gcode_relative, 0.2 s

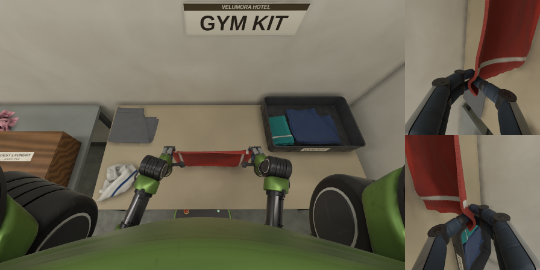R 383 -238 262, 80 7 -60, 60 0 80, 0, tips 0 -7 145, 12 2 147, -12 3 147. L 383 148 263, 79 -8 -60, -60 0 -80, 0, tips 0 6 145, 12 -4 146, -12 -4 147. Base. Head 0 64. Camera 92 0 1028, 44 0 -90, 0 -100 0

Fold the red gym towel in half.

T1 G91 G1 X11.5 Y0.3 Z-16.4 A0.0 B0.7 C0.0 S0.3
T2 G91 G1 X11.7 Y0.0 Z-16.3 A0.0 B0.9 C0.1 S0.2
